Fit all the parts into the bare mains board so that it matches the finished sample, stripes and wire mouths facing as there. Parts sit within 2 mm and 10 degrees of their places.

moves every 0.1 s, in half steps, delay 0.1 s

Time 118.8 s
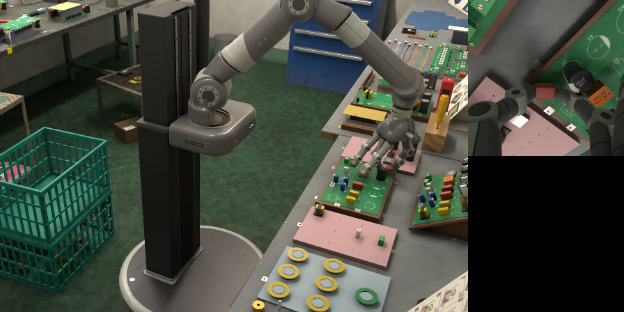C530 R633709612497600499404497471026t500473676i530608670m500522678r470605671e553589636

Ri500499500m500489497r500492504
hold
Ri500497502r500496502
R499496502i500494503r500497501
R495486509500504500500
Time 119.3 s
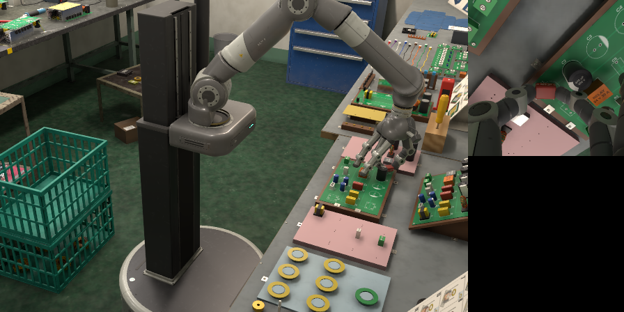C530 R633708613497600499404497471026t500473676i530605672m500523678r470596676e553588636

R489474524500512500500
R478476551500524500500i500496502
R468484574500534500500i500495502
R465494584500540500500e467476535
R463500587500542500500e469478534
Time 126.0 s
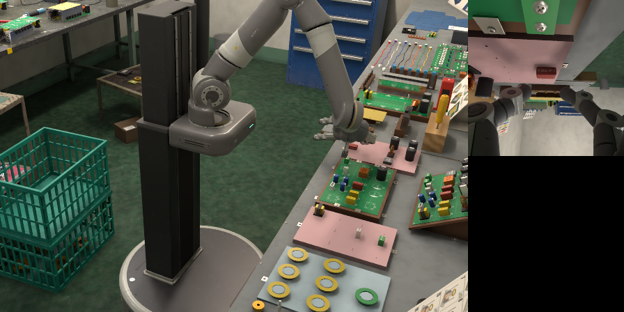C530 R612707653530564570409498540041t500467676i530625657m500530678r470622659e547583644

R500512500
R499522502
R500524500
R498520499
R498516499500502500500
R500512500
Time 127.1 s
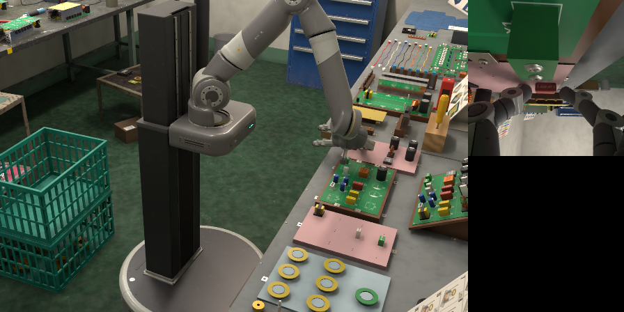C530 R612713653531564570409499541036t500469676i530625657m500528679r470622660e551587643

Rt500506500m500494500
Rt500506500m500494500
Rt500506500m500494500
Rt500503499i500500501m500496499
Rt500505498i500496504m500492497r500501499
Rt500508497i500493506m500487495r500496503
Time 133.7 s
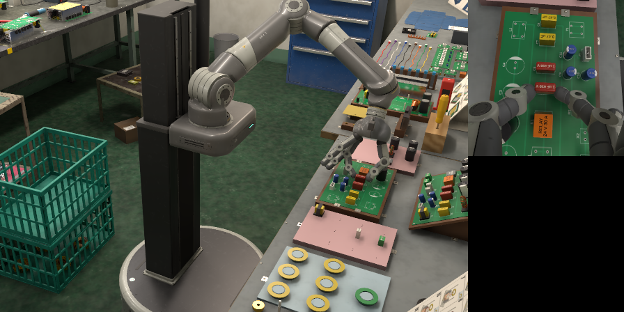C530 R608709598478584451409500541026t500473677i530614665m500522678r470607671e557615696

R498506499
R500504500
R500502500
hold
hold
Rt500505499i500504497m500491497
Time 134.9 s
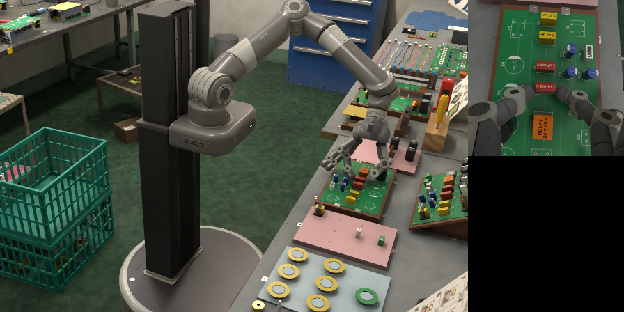C530 R608710598478584451409500541033t500469677i530614665m500526678r470607671e557615696

Rt500498499i500507494r500512491
Ri500508494r500514489
Ri500506495r500510492
Rr500506495
Rr500503497
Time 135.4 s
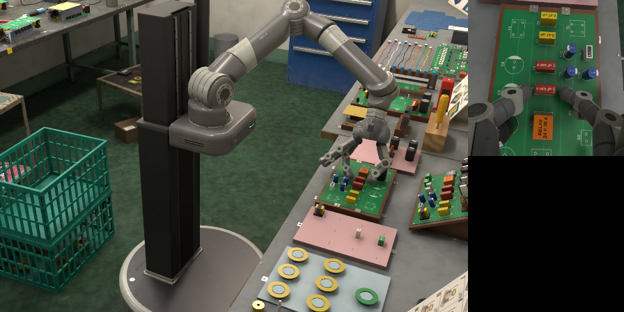C530 R608710598478584451409500541040t500467676i530622660m500530679r470623658e557615696

Ri500505496r500501499
Ri500505496r500502498
R500498500r500504496
R500492500
R500488500
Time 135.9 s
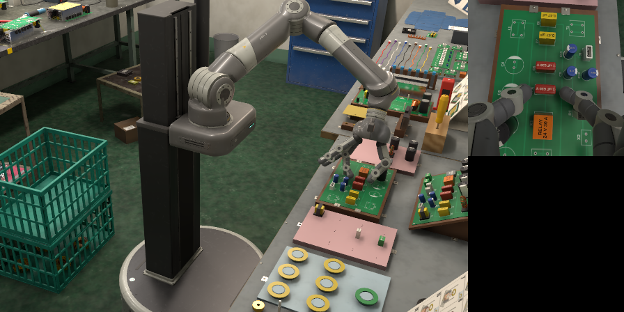C530 R608709598478584451409500541040t500467676i530624657m500530679r470622660e557615696

R500484500r500503497
R500480500r500503497
hold
R498496499
hold
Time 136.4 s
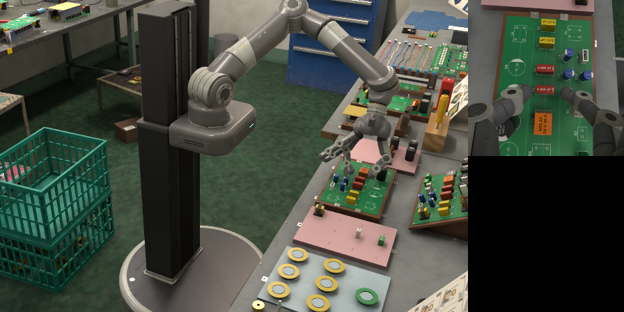C530 R608706598478584451409500541040t500467676i530625657m500530679r470621661e556613696

Rr500503497
R500498500t500501500m500498499r500504497
R505484504501500498500m500499500r500505496
R510468510504500498500m500499500r500504496
R524464528512500494500t500501500r500501499
R541470545520500490500r500502498
R550480554526502490500
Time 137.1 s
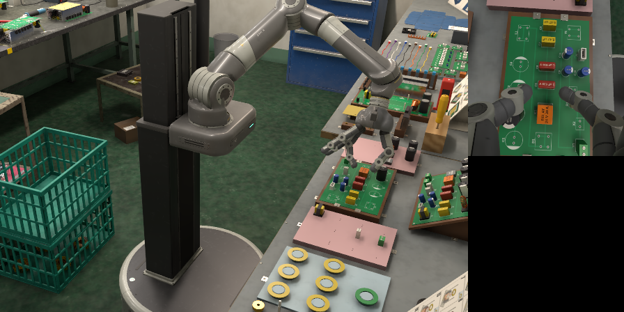C530 R613699604482589458409501541038t500468676i530625657m500529678r470623659e553607693

R553490556527502488500r500503497
R554498557527500488500
R556504559527500488500
R556510559528500486500
R553514559528500486500
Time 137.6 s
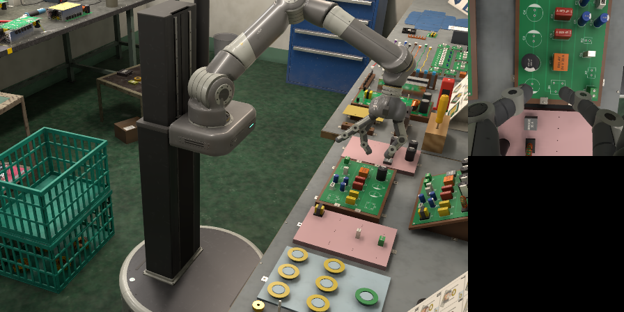C530 R627698619491597480409500542037t500469676i530625657m500529678r470622659e555603685

R550520554527500488500
R544530547524500488500
R531538532517500491500
R513538515
R504524505504500498500
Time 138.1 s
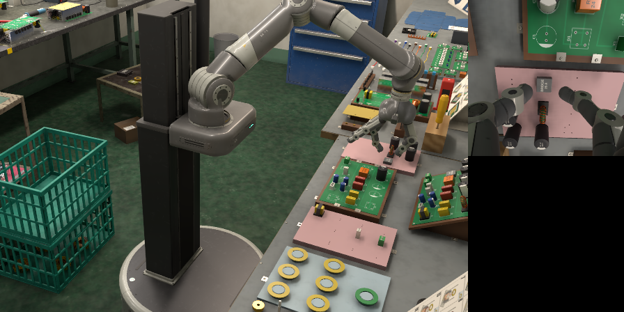C530 R638707632499600499409500541037t500469676i530625657m500529678r470622659e559605681

hold
hold
hold
R500510500
R500518500
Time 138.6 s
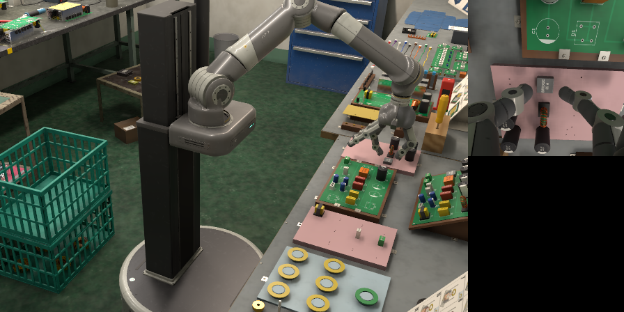C530 R638708632500600500409500542037t500469676i530625657m500529678r470622659e559605681

R500520500
R500516500
R498512499
R500510500
R500506500
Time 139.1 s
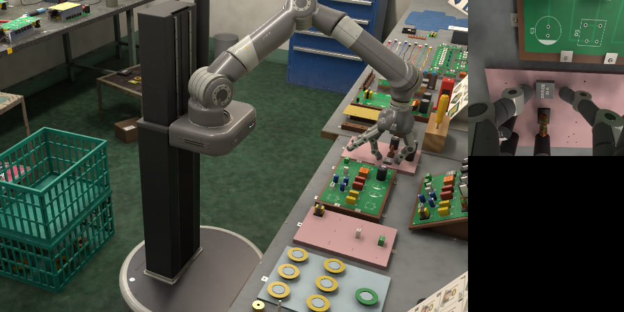C530 R638713632500600500409500542037t500469676i530625657m500529678r470622659e561607681

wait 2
Rt500505500m500495500r500502498
hold
Rm500495500
Rt500505500m500495500
Rt500505500m500495500
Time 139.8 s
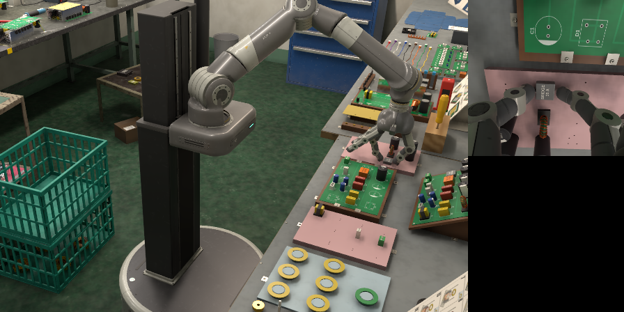C530 R638713632500600500409500542029t500473676i530625657m500524678r470621660e561607681

Rt500505500m500495500
Rt500501500m500497499
Rt500503498i500498502m500493497r500502498
Rt500506498i500494505m500489496r500497502
Rt500507498i500492506m500488496r500494505
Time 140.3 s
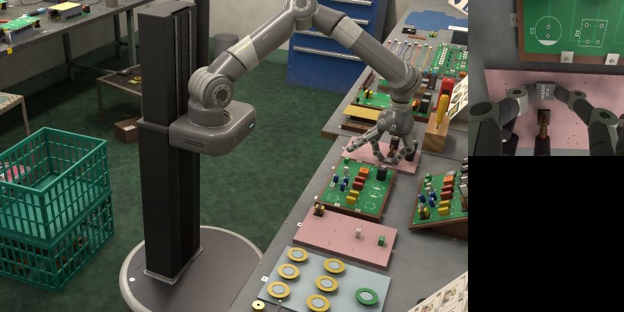C530 R638713632500600500409500542023t500475676i530621660m500521678r470617664e561607681

R500502500t500508498i500492506r500493505
R500500500i500492506r500495504
Ri500492505r500496503
R500498500i500492505r500494504
R500494500i500492505r500497502
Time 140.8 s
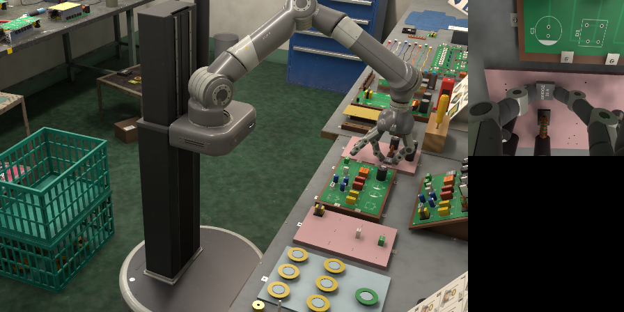C530 R638712632500600500409500542022t500475676i530608669m500521678r470608670e561607681

R500492500i500492505
R500494500i500492505r500498501
Ri500492504
hold
Ri500496502r500497501
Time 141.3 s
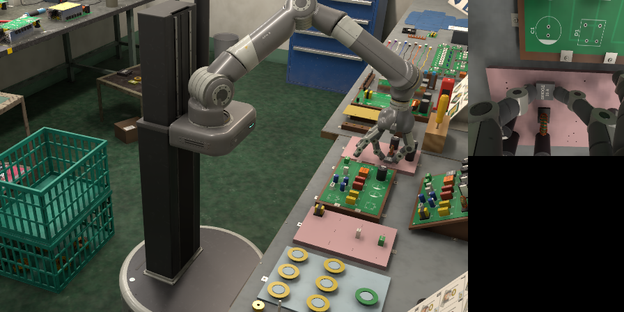C530 R638711632500600500409500542022t500475676i530597675m500521678r470604672e560606681

hold
R498488499i500498501r500496502
R498470499m500490497r500494503
R481462488
R451468469
R429478455r500497501
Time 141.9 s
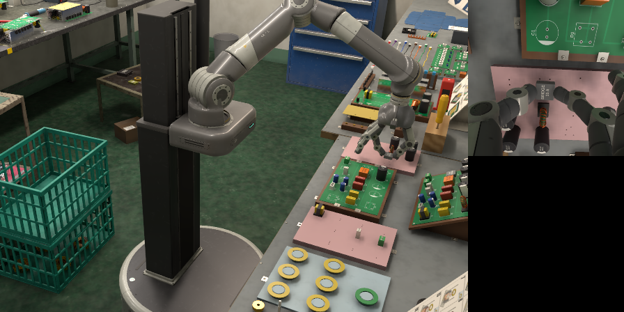C530 R633705629500600500409500541023t500475676i530595676m500521678r470598675e556601680

R421490451
R432504457
R452518470
R473518482
R489510491
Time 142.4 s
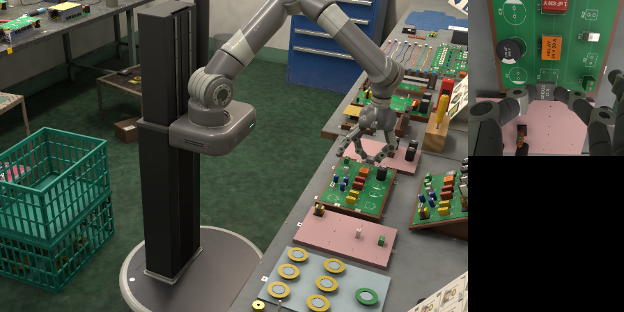C530 R618706620500600501409500541023t500475676i530595676m500521678r470595676e550594677

hold
R499500502
hold
R500502500
R501510498
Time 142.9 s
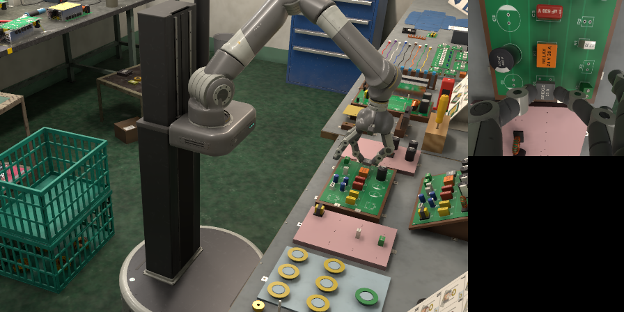C530 R617707619500600500409500542023t500475676i530595676m500521678r470595676e551594677

R501514498
R500512500
R500508500
R500508500
R500506500
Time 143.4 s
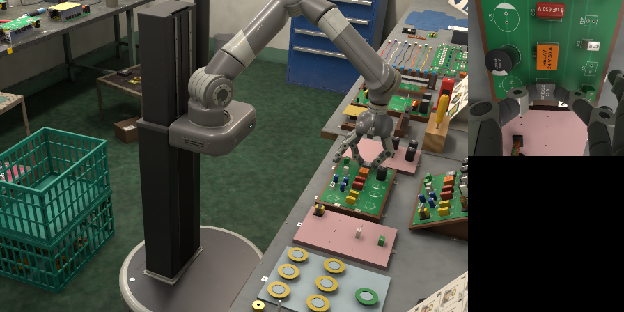C530 R618709619500600500409500542023t500475676i530595676m500521678r470595676e552595677

R498504499
hold
hold
R500498500
hold
hold
